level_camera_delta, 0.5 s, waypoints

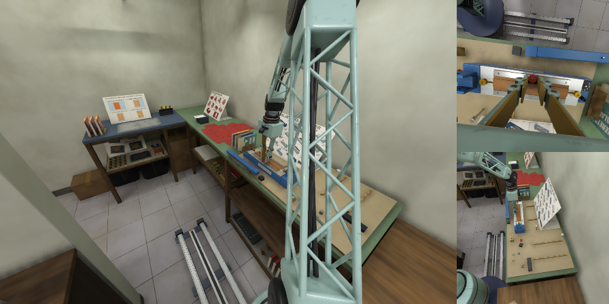R 233 540 804, -1 100 -1, -52 1 85, 27. Base. Camera 648, 0 53 85, 100 0 0

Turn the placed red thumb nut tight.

R507500497501500499499 B500500501
